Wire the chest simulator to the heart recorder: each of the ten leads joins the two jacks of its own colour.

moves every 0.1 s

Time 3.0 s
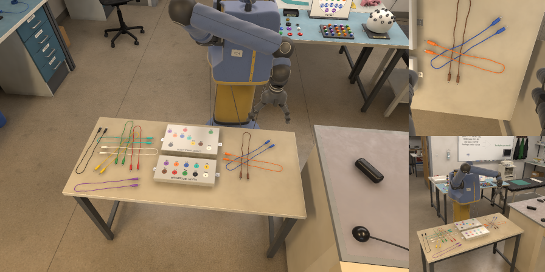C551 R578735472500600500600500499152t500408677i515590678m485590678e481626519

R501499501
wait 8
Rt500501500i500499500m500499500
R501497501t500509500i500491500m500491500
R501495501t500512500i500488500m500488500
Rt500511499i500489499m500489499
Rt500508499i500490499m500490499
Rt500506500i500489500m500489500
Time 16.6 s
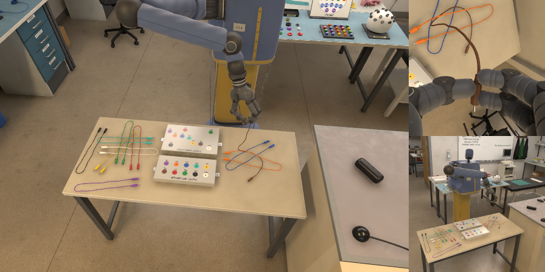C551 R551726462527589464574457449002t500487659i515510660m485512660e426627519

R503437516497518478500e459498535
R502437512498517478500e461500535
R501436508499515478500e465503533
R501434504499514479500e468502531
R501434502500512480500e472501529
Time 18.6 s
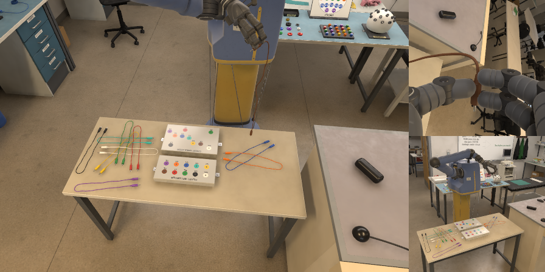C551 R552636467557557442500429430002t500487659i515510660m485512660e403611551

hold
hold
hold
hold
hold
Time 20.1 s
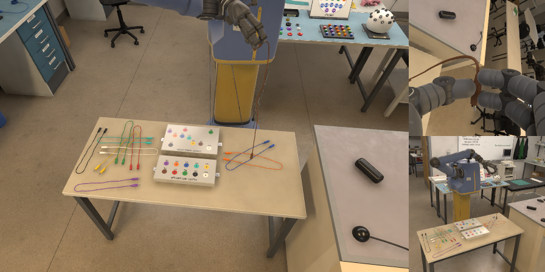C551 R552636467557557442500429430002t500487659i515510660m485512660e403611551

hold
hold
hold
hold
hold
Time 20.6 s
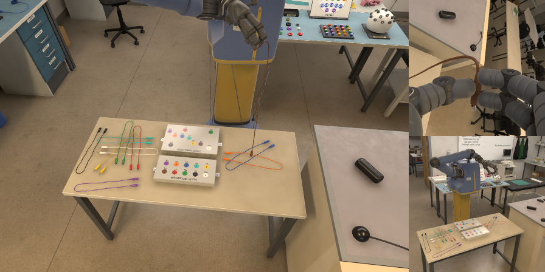C551 R552636467557557442500429430002t500487659i515510660m485512660e403611551

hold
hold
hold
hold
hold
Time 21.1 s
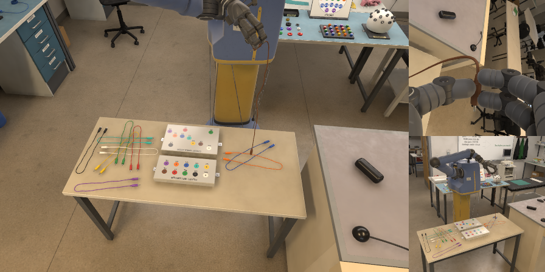C551 R552636467557557442500429430002t500487659i515510660m485512660e403611551

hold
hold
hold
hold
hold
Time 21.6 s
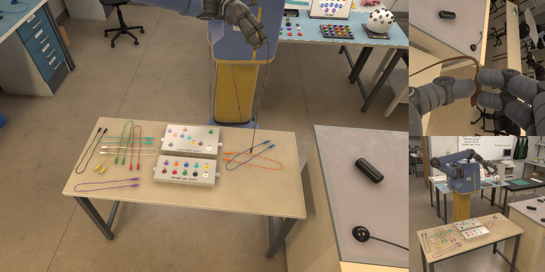C551 R552636467557557442500429430002t500487659i515510660m485512660e403611551

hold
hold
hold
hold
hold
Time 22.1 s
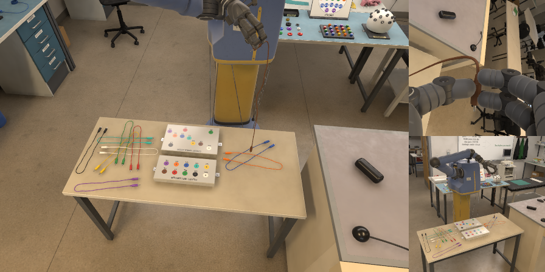C551 R552636467557557442500429430002t500487659i515510660m485512660e403611551

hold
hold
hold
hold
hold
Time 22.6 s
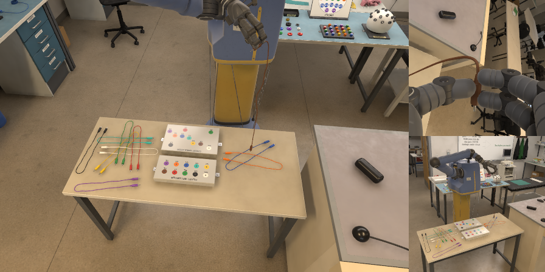C551 R552636467557557442500429430002t500487659i515510660m485512660e403611551

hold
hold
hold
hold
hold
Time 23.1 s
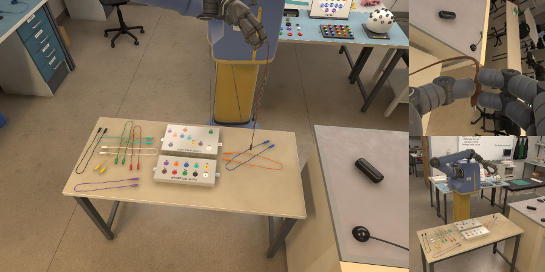C551 R552636467557557442500429430002t500487659i515510660m485512660e403611551

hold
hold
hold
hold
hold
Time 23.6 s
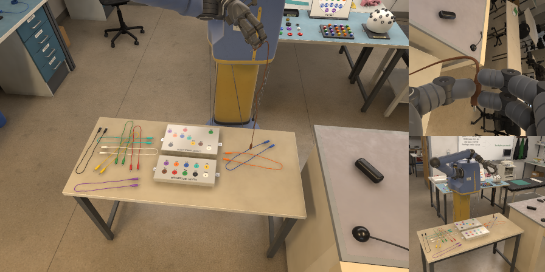C551 R552636467557557442500429430002t500487659i515510660m485512660e403611551

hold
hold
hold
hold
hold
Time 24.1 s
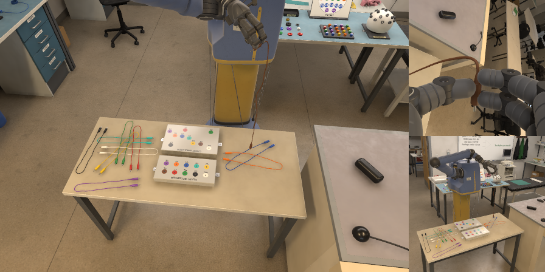C551 R552636467557557442500429430002t500487659i515510660m485512660e403611551

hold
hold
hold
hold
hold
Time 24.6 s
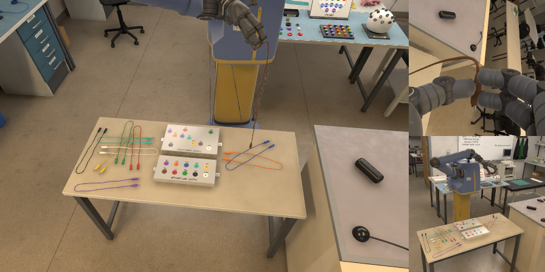C551 R552636467557557442500429430002t500487659i515510660m485512660e403611551

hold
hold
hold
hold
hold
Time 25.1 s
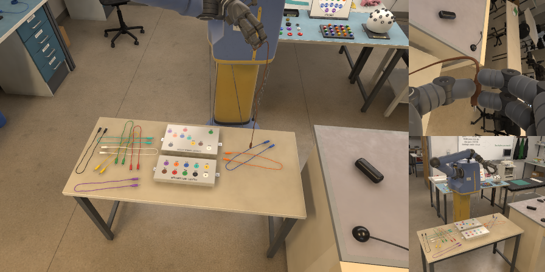C551 R552636467557557442500429430002t500487659i515510660m485512660e403611551

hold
R507502486
R513505469
R519509453500499500500e517507474
R521511445500499499500e519509472
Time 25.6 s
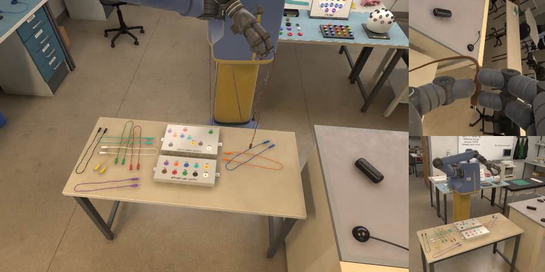C551 R557639452558558442500429429002t500487659i515510660m485512660e409612543

R521513443501498496500e518516470
R519518444502498494500e514525470
R515532453502497492500e507536473
R512546464502496491500e498547478
R505557481503495489500e486556487
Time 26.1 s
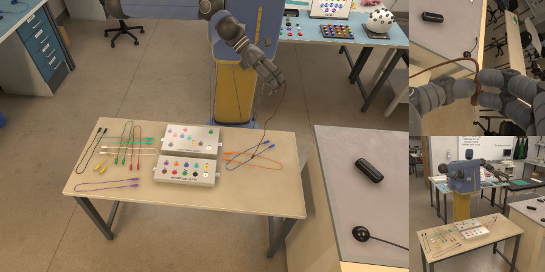C551 R566656427568553449497433426002t500487659i515510660m485512660e416625528

R498563495503494488500e477561497
R491564506504494487500e471563506
R486564513504494487500e469563513
R482561518504493486500e467562520
R478559521504493486500e468560525
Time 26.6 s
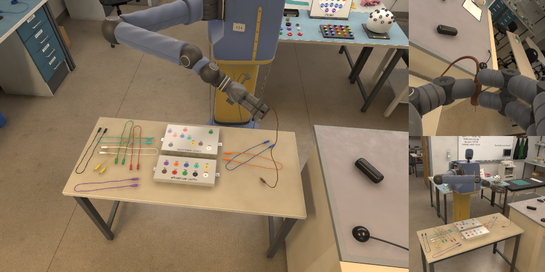C551 R561686431582541460491440420002t500487659i515510660m485512660e403654531

R474557523504494487500e470554529
R473557525504494488500e472549530
R473556525503494489500e477544529
R474556525503495490500e480540529
R474555524502496492500e482534529
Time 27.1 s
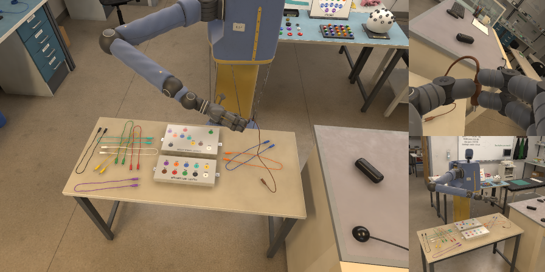C551 R545719444593525471487449415002t500487659i515510660m485512660e390678546

R474556524502497494500e486529525
R474554524
R473554526501499498500
R469544529505501497500
R463538533511503495500e482511538
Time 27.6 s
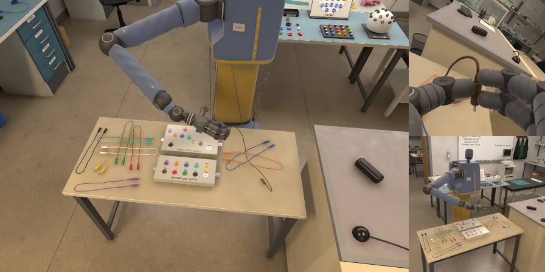C551 R531744456594520473485453413002t500487659i515510660m485512660e382690561

R460534536514504494500e481507542
R459535537514504494500e483505541
R460535536514504494500e485504539
R460534535514504494500e487504538
R460535536514504493500e489504536
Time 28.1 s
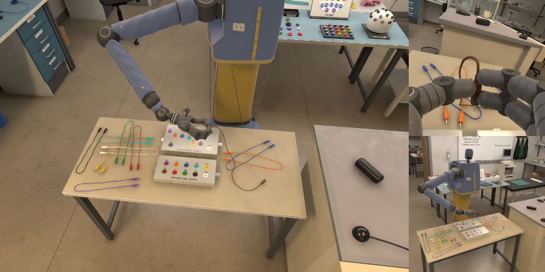C551 R509763474594517471474479406002t500487659i515510660m485512660e373692583

R461535535513504493500e491503532
R466539531511503494500e494503522
R473542524509502496500
R485539514505501498500
R496534505502500499500
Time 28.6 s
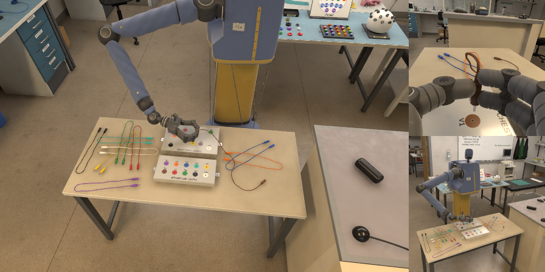C551 R493785488594514468468499405002t500487659i515510660m485512660e370695593

R501519501
hold
hold
hold
hold
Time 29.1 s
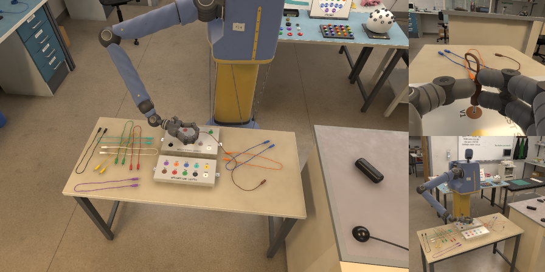C551 R493788488594514469469499405002t500487659i515510660m485512660e371698591

R501499500
R501499499
R500499499
hold
hold
hold
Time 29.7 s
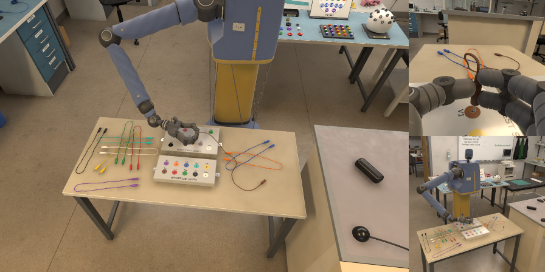C551 R492789488594514469469499405002t500487659i515510660m485512660e371698591

R509503499
R516507497
R513505497
hold
hold
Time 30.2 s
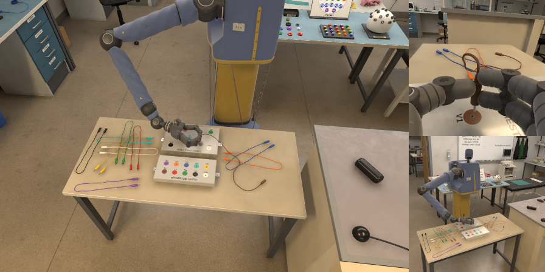C551 R496791486594514469469499405002t500487659i515510660m485512660e373701588

R501498502
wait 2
R501499501
hold
R501498502
hold
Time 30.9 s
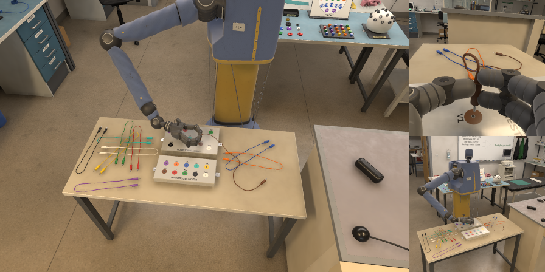C551 R497791487594514469469499405002t500487659i515510660m485512660e373701588

hold
hold
R502505500
R504510500
R505509500
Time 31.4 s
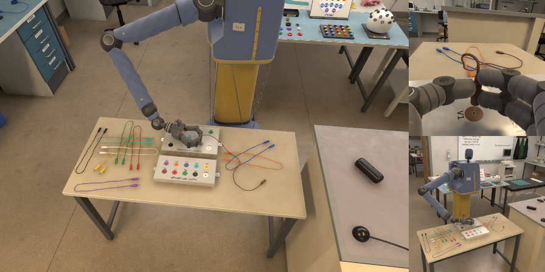C551 R497793487594514469469499405002t500487659i515510660m485512660e373702587

R504505500
R504503499
R504503499
R502503500
R500503501
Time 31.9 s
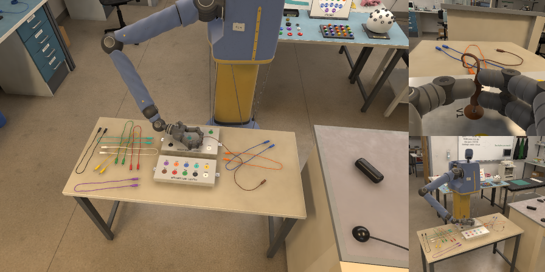C551 R498796486594514469469499405002t500487659i515510660m485512660e374704585

hold
R501500501
hold
hold
R498500502
R496501503
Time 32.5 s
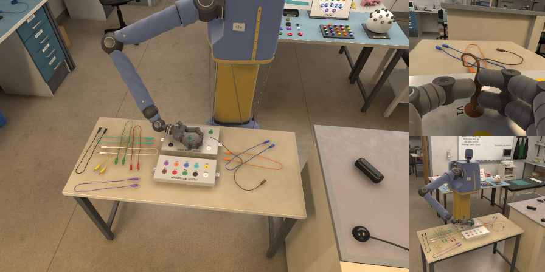C551 R498796486594514469469499405002t500487659i515510660m485512661e374705585

R494502503
R494503503500500501500t500524482i500481488e499497500
R495504503
R496505502t500525481m500477485
R496507502
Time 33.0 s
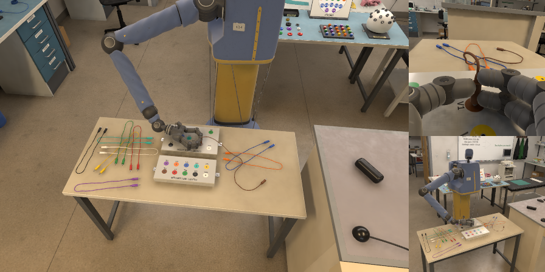C551 R497797487594513469469499405002t500487660i515510660m485512662e375704585

R497508502
hold
hold
R499501501
R500498501t500518486i500487492m500484489
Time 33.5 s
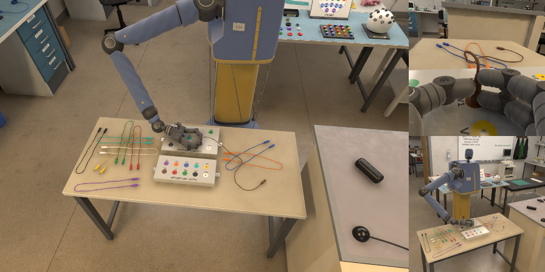C551 R497799487594513469469499405002t500487660i515510660m485512662e375705585

R501498501t500504495i500499497m500497495
Rt500494498i500508500m500506498
Rt500493499i500509500m500507498
R500497501t500492500i500510501m500508499
R498496502t500496501i500504501m500504500
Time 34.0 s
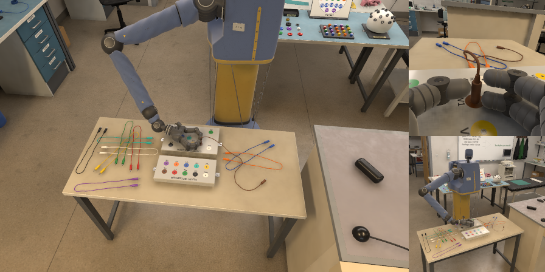C551 R497799487594514469468499405013t500481658i515517659m485517660e374705585

R495495503t500499500m500501500
R492490504t500501500
R491483504i500499500
R496470502
R503459498498500501500
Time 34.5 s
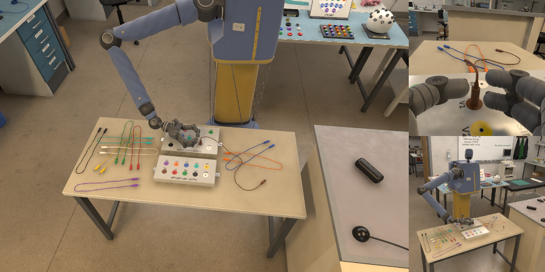C551 R493791488594514468468499405017t500480658i515519660m485519660e372700590

R516457489488497509500e496479500
R527463481476493518500
R533474478469490524500
R531486479466488526500
R528493481465485527500
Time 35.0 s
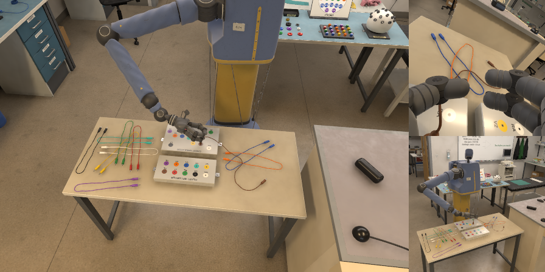C551 R505776479591530471488452413017t500480658i515519660m485519660e372691584

R528495481466483527500e511487464
R528496481467481527500
R529496481468478526500
R529497481469476525500
R529497481470475525500
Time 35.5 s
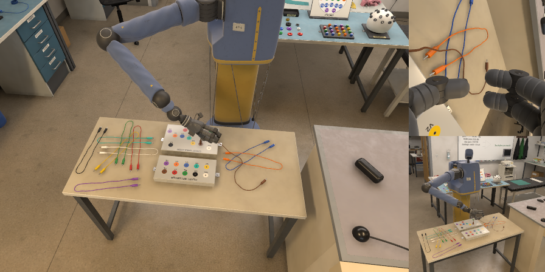C551 R519776469581554477543418462017t500480658i515519660m485519660e380685563

R529497481471473524500e527479450
R529496481472471524500e532474447
R530496481474469523500e537470445
R530497481476468522500
R529497481477466522500
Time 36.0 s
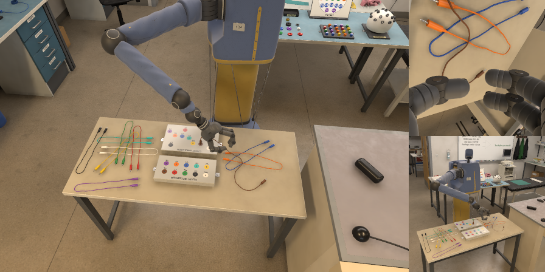C551 R534776458565574484574442534017t500480658i515519660m485519660e398672535

R529496481479464521500
R530496481481463520500e557465450
R530498481482462519500e562461453
R530497481484460518500e565461457
R529497481486459517500e566474461
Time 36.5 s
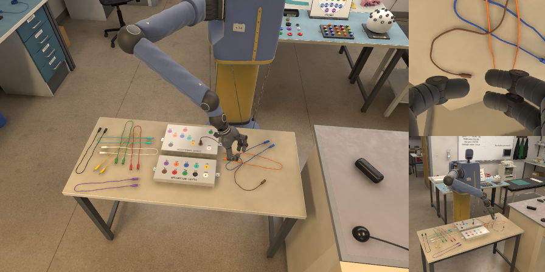C551 R548776448545589494541486590017t500480658i515519660m485519660e428653511

R530499480488459516500e561497465
R529503481490458515500e559513468
R529506482493458514500e564517469
R528510483494460513500e565514473
R531516481496461511500e569524475
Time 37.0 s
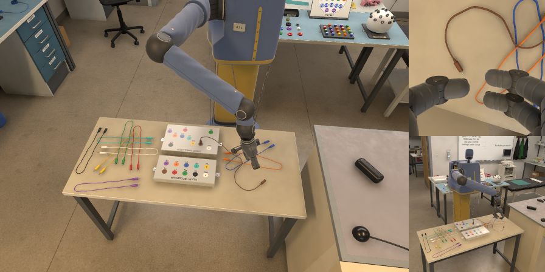C551 R562778438522597504467504594017t500480658i515519660m485519660e461655495

R533524479498461510500e575536477
R533534479499471508500e571541482
R531544481499486504500e559540488
R520545488
R509539495
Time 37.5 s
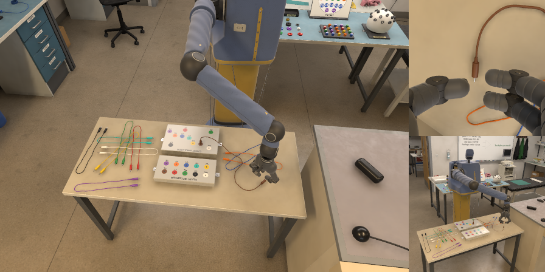C551 R577797428509599509431499572017t500480658i515519660m485519660e492672487

R501525500
R500511501499500500500
hold
hold
R501509503
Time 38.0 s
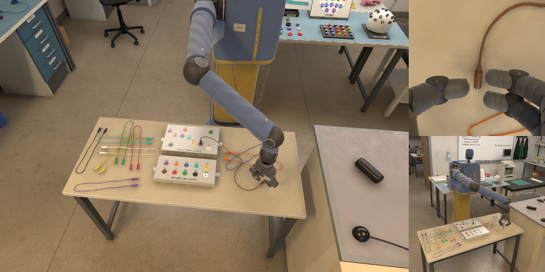C551 R578804427509599509431500572017t500480658i515519660m485519660e494677487

R501518505
R501520504
R501515502
R501511501
R500507501
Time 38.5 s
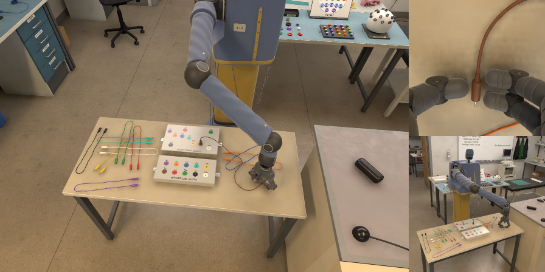C551 R578812428509599509431500573017t500480658i515519660m485519660e495682487

R500503501
hold
hold
Rt500505500i500496501m500496500
hold
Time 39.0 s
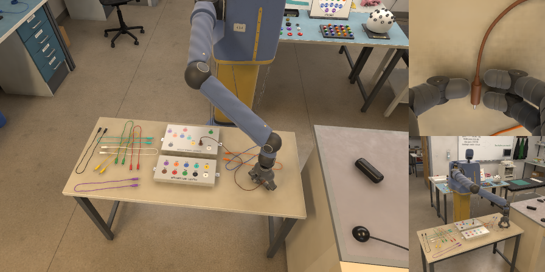C551 R578813428509599509431500573012t500482658i515516659m485517660e495683487

Ri500496501m500496500
Rt500503500i500496501m500496500
R501499502t500503500i500496501m500496500
Rt500499500i500496501m500500501
R501500501t500503498i500498499m500497499
